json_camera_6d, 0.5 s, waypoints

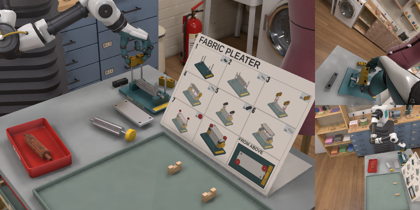R -71 -157 1511, 5 87 49, 89 -26 38, 47, tips 16 16 124, 24 82 126, 6 73 125, -10 43 57, -22 41 52. Base. Camera 786, 0 -85 -52
{"arm": {"position": [-0.071, -0.157, 1.511], "rotation": [-0.453, -0.417, 0.788, 0.890, -0.257, 0.376], "gripper": 0.047, "thumb": [0.016, 0.016, 0.124], "index": [0.024, 0.082, 0.126], "middle": [0.006, 0.073, 0.125], "ring": [-0.010, 0.043, 0.057], "little": [-0.022, 0.041, 0.052]}, "base": [0.000, 0.000, 0.000]}

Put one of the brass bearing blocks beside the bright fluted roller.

{"arm": {"position": [-0.072, -0.147, 1.517], "rotation": [-0.453, -0.416, 0.788, 0.891, -0.256, 0.376], "gripper": 0.029, "thumb": [0.017, 0.029, 0.122], "index": [0.023, 0.070, 0.125], "middle": [0.006, 0.069, 0.123], "ring": [-0.011, 0.043, 0.057], "little": [-0.022, 0.042, 0.051]}, "base": [0.000, 0.000, 0.000]}
